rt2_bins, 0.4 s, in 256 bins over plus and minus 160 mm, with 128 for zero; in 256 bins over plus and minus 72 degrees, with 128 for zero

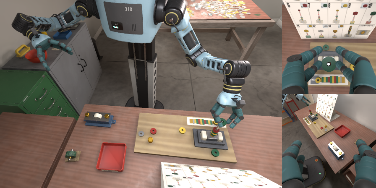R 388 -235 383, 24 80 -55, 92 -37 -12, 112, tips 19 -66 131, 19 66 131, -19 66 131, -19 -66 131. L 399 545 222, 53 11 -84, 22 -98 1, 26, tips 19 21 131, 19 -21 131, -19 -23 131, -19 23 131. Base. Camera 784 346 775, -59 -26 -76, -34 94 -6

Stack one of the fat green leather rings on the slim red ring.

0 128 128 128 128 128 128 0 128 128 128 128 128 128 128 128 128 128 128 128 128 128 94 128 128 128 194 128 128 128 128 128 128 128 129 127 128 127 127 128 128 128
